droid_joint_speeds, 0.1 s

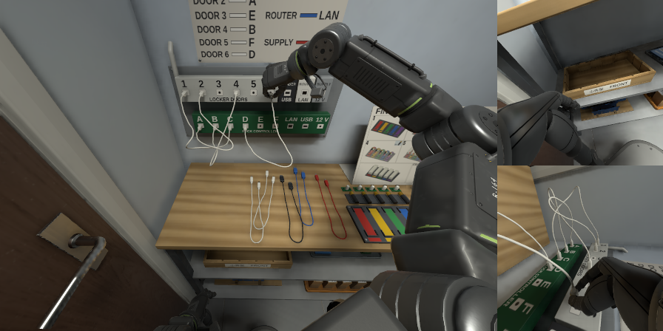R joints 113 66 -86 96 92 -59 -47, 594 -320 1156, 64 -30 -71, 42 91 0, 2, tips 14 28 104, 14 48 106, 5 38 53, -9 36 47, -18 35 43. L joints -29 4 -26 126 0 -69 23, 265 16 661, -23 -32 -92, -97 13 20, 81, tips 13 10 103, 18 -89 104, 3 -90 105, -11 -90 102, -24 -88 86. Torso joints 645. Base. Head -24 40. Camera 129 -36 1325, 70 -31 -64, -41 -91 0

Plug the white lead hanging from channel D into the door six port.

[-0.02, -0.04, 0.00, -0.09, 0.02, 0.01, -0.06, 1.00, 0.000, 0.000, 0.000, 0.000, 0.000, 0.000, 0.000, 0.000, 0.000, 0.000, 0.000, 0.000, 0.000, 0.000, 0.000, 0.00, 0.00, 0.00, 0.00, 0.00, 0.00, 0.00, 0.00, 0.000, 0.000, 0.000, 0.000, 0.000, 0.000, 0.000, 0.000, 0.000, 0.000, 0.000, 0.000, 0.000, 0.000, 0.000, 0.000, 0.000, 0.000, 0.00, 0.00, 0.00]
